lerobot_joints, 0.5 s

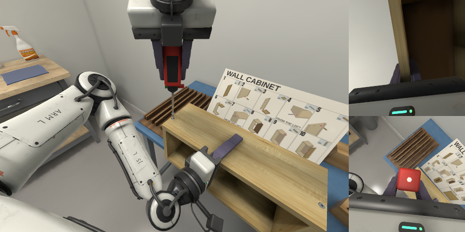R joints 126 -6 -89 73 -77 84 -119, 464 141 344, 41 15 -90, 34 -94 0, 42. L joints 86 15 -127 131 -29 -93 25, 433 -60 182, 85 -52 0, 0 0 -100, 16. Torso joints 395. Base. Camera 148 27 503, 70 24 -67, 33 -94 0
{"right_j1.pos": 125.7, "right_j2.pos": -6.4, "right_j3.pos": -89.5, "right_j4.pos": 72.7, "right_j5.pos": -77.4, "right_j6.pos": 84.4, "right_j7.pos": -118.6, "right_grip.pos": 33, "left_j1.pos": 85.6, "left_j2.pos": 14.9, "left_j3.pos": -127.3, "left_j4.pos": 131.2, "left_j5.pos": -29.4, "left_j6.pos": -92.8, "left_j7.pos": 24.7, "left_grip.pos": 12, "t1.pos": 395.5, "forward.pos": 0.0, "left.pos": 0.0, "turn_left.pos": 0.0}

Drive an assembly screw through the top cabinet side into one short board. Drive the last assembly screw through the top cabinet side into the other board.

{"right_j1.pos": 124.9, "right_j2.pos": -6.8, "right_j3.pos": -90.3, "right_j4.pos": 72.8, "right_j5.pos": -77.7, "right_j6.pos": 84.1, "right_j7.pos": -117.5, "right_grip.pos": 25, "left_j1.pos": 85.6, "left_j2.pos": 14.9, "left_j3.pos": -127.0, "left_j4.pos": 131.3, "left_j5.pos": -29.1, "left_j6.pos": -92.9, "left_j7.pos": 24.5, "left_grip.pos": 0, "t1.pos": 395.1, "forward.pos": 0.0, "left.pos": -0.1, "turn_left.pos": 0.0}
